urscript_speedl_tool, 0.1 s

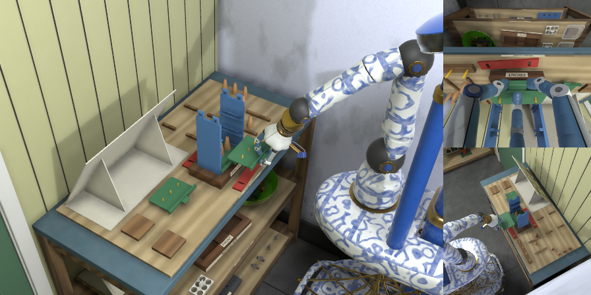R 134 1145 1251, -38 89 24, -84 -23 -49, 22, tips 0 -23 146, 21 12 146, -8 4 147. Base. Camera 1290, 0 67 75, 100 0 0

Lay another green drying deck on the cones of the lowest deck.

speedl(in_tool([-0.030, 0.017, 0.009, 0.07, 0.07, 0.04]), a=5)
rq_move(243)
set_thumb([0.000, 0.000, 0.000])
set_index([0.000, 0.000, 0.000])
set_middle([0.000, 0.000, 0.000])
set_base([0.000, 0.000, 0.00])
